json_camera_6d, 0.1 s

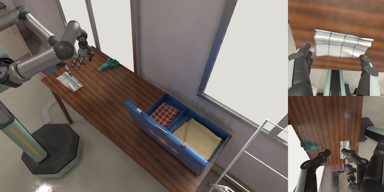R -410 -250 1552, -6 57 82, -70 57 -44, 28, tips 0 -24 145, 23 102 129, 0 22 146, -23 102 129. L -673 -214 1837, 1 60 80, 77 51 -39, 126, tips 0 74 145, 23 -73 147, 0 -73 147, -23 -73 147. Base. Camera 1452, 0 -60 -80
{"right": {"position": [-0.410, -0.250, 1.552], "rotation": [0.715, 0.598, -0.363, -0.697, 0.567, -0.438], "gripper": 0.028, "thumb": [0.000, -0.024, 0.145], "index": [0.023, 0.102, 0.129], "middle": [0.000, 0.022, 0.146], "ring": [-0.023, 0.102, 0.129]}, "left": {"position": [-0.673, -0.214, 1.837], "rotation": [0.644, -0.617, 0.453, 0.765, 0.510, -0.393], "gripper": 0.126, "thumb": [0.000, 0.074, 0.145], "index": [0.023, -0.073, 0.147], "middle": [0.000, -0.073, 0.147], "ring": [-0.023, -0.073, 0.147]}, "base": [0.000, 0.000, 0.000]}

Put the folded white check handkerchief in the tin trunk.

{"right": {"position": [-0.410, -0.250, 1.552], "rotation": [0.715, 0.598, -0.363, -0.697, 0.567, -0.438], "gripper": 0.029, "thumb": [0.000, -0.024, 0.145], "index": [0.023, 0.103, 0.129], "middle": [0.000, 0.023, 0.146], "ring": [-0.023, 0.103, 0.129]}, "left": {"position": [-0.672, -0.211, 1.838], "rotation": [0.644, -0.617, 0.453, 0.765, 0.510, -0.393], "gripper": 0.114, "thumb": [0.000, 0.065, 0.145], "index": [0.023, -0.063, 0.147], "middle": [0.000, -0.064, 0.147], "ring": [-0.023, -0.063, 0.147]}, "base": [0.000, 0.000, 0.000]}
